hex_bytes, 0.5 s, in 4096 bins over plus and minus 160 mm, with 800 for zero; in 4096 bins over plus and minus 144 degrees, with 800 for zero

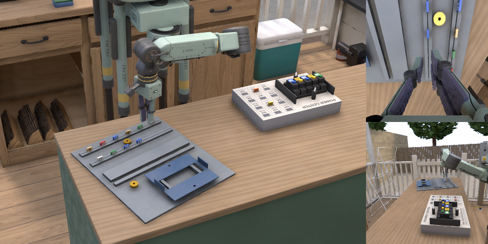R -97 1038 1547, 0 100 1, -62 -1 79, 14. Base. Camera 2005, 1 56 83, 100 -2 0

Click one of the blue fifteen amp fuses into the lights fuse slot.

990819A168047FF7F3E21800800800
